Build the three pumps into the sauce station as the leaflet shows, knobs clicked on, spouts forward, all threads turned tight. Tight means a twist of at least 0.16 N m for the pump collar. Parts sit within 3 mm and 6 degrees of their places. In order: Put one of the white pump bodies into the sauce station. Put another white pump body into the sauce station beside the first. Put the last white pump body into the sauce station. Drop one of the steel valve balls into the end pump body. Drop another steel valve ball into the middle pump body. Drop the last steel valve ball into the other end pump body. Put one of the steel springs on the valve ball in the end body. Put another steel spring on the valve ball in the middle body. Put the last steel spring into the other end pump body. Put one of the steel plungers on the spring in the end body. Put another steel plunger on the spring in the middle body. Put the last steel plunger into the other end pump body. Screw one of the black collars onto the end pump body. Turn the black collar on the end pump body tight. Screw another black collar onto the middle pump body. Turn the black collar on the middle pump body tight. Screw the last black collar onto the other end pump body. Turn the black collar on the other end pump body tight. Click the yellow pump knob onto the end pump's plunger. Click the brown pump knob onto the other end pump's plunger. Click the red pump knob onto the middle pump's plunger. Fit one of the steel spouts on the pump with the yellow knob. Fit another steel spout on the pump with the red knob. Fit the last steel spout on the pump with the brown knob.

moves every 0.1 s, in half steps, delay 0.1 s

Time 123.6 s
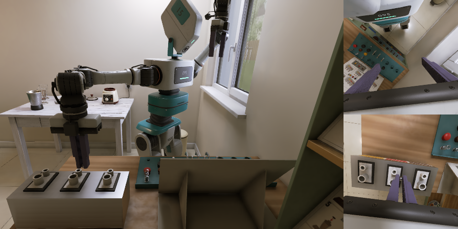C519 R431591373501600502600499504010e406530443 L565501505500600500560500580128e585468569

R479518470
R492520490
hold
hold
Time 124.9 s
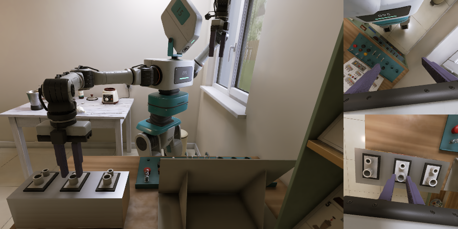C519 R427594368500600500600500504032e409530440 L565501505500600500560500580128e584468569

hold
R505486505
R515474514
R535478535
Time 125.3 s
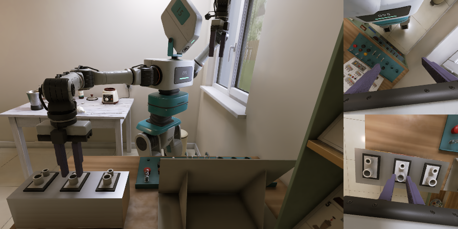C519 R427593368500600500600500504032e409530441 L565501505500600500560500580128e584468569

R557492555e477506525
R568502566e479508528
R573508571e482502524
R573516573e485500519
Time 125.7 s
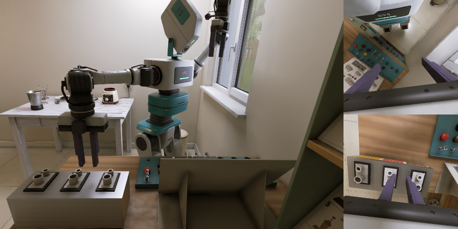C519 R438591378500600499600500504032e405531446 L565501506500600500560500580128e584468569

R573522573e488500514
R573530571e494500507
R573534571502498499500e498500500
R571536571e501500494
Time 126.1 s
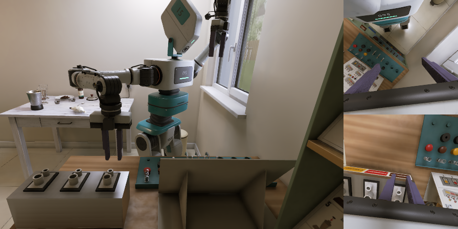C519 R454595394500600499600500504032e403530449 L565501506500600500560500580128e584468569

R571536571e508500485
R572536569e511500480
R572536569e517500471
R572534569e523500464
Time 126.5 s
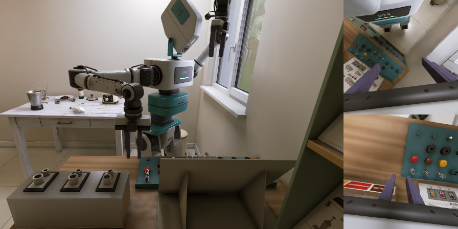C519 R469603409500600500600500504032e404530446 L565501506500600500560500580128e584468569

R572534569e531500456
R570536569e543502449
R570534569e553504445
R570534569
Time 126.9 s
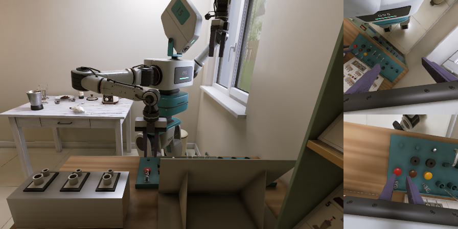C519 R485611424500600500600500505032e412530437 L565501506500600500560500580128e584468569

R570534569
R570534569
R566532566500498500500
R555526555e585514457
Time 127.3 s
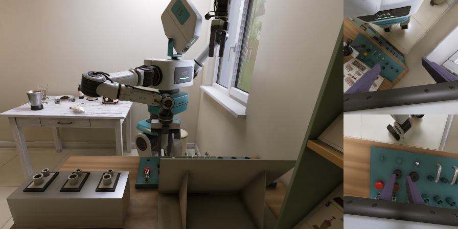C519 R500618439500600500600500505032e429533423 L565501505500600500560500580128e584468569

R543520542500500498500
R529512526
R515508516
R508504508
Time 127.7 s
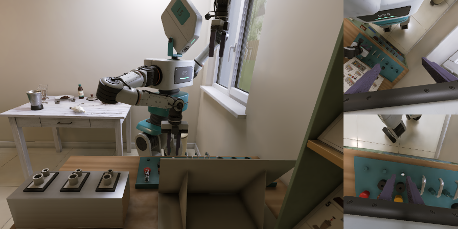C519 R510623449500600500600500505032e445536417 L565501506500600500560500580128e584468569

hold
hold
hold
R500516500
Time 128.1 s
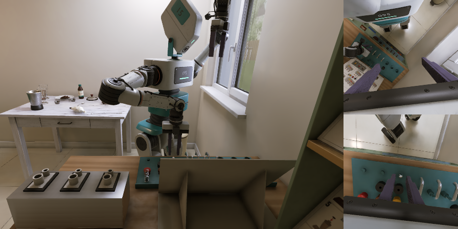C519 R511624450500600500600500505032e446537416 L565501505500600500560500580128e584468569

R500530500
R500530500
R500522500
hold
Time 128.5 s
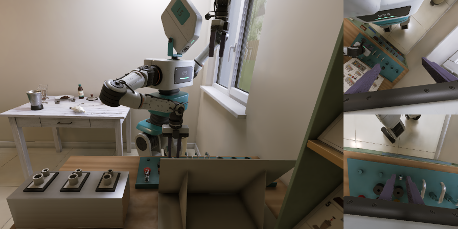C519 R511629450500600500600500505032e448538416 L565501505500600500560500580128e584468569

hold
hold
R500500500500500500468
hold
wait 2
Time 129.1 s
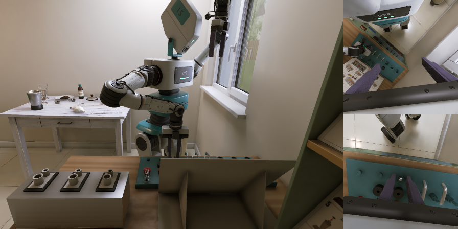C519 R511630450500600500600500505032e448539416 L565501505500600500560500580128e584468569

hold
hold
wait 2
R499484498
R496466493
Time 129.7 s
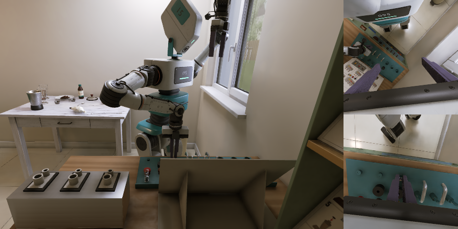C519 R511630450500600500600500505010e448539416 L565501505500600500560500580128e584468569

R482456473
R465454450
R453456433
R445460423
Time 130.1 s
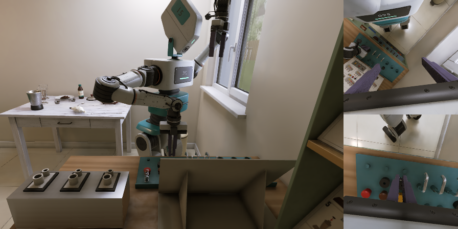C519 R507621444500600500600500505010e438535419 L565501506500600500560500580128e584468569

R443464420
R443464420
R443464422500502502500
R445464423
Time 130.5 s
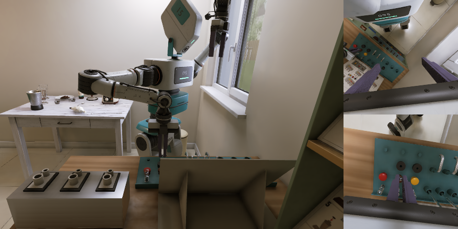C519 R495613427501600500600499505010e420531429 L565501506500600500560500580128e585468569

R443464420e465504533
R443464420e473508526 Le498498501
R445464421
R445464421
